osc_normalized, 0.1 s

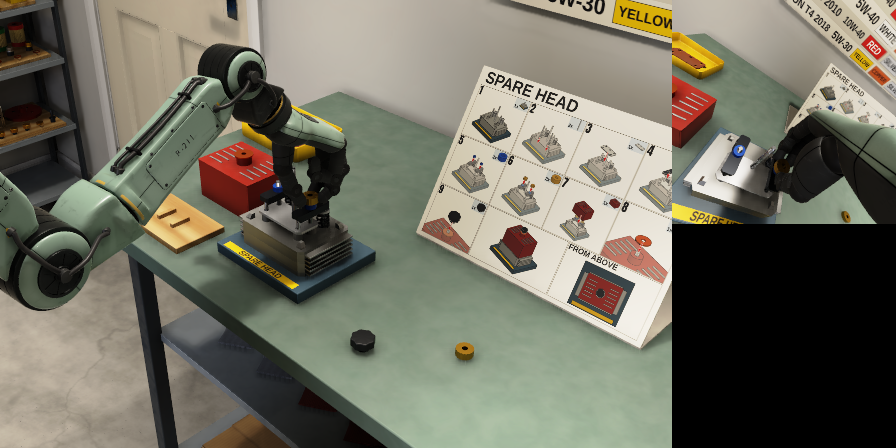R 710 -53 138, 0 0 -100, 94 -34 0, 16, tips 15 41 147, 31 74 149, 7 77 149, -14 50 71. Base. Camera -168 -759 785, 68 51 -53, 59 -80 0

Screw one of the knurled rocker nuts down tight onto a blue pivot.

[0.000, 0.000, 0.000, -0.002, -0.003, -0.128, 0.99, 0.000, 0.000, 0.000, 0.000, 0.000, 0.000, 0.000, 0.000, 0.000, 0.000, 0.003, -0.006, 0.000, 0.000, 0.000]
